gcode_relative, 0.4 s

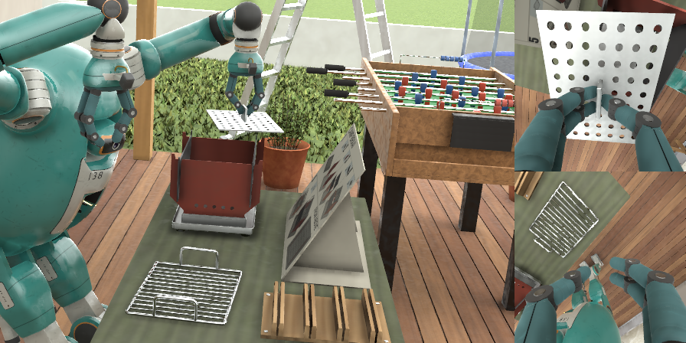R 352 -385 334, 0 0 -100, -52 -86 0, 24, tips 0 -21 145, 12 20 146, -12 20 146. L 416 240 278, 2 2 -100, -88 -48 -3, 0, tips 0 7 145, 12 -10 146, -12 -9 146. Base. Camera 1009 -1652 708, -27 92 -29, 95 30 7

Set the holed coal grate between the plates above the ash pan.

T1 G91 G1 X0.0 Y0.0 Z0.0 A0.0 B0.0 C0.0 S24.7
T2 G91 G1 X-27.6 Y-45.8 Z-24.8 A0.5 B-0.2 C-10.1 S0.0
